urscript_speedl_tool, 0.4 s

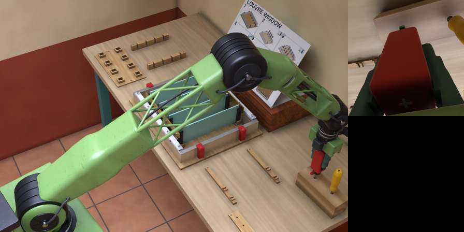R 507 1343 1175, 0 100 0, 54 0 -84, 42. Base. Camera 1493, 0 69 73, 100 1 0

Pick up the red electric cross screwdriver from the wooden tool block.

speedl(in_tool([0.000, 0.000, -0.032, 0.00, 0.00, 0.00]), a=5)
rq_move(187)
set_base([0.000, 0.000, 0.000])
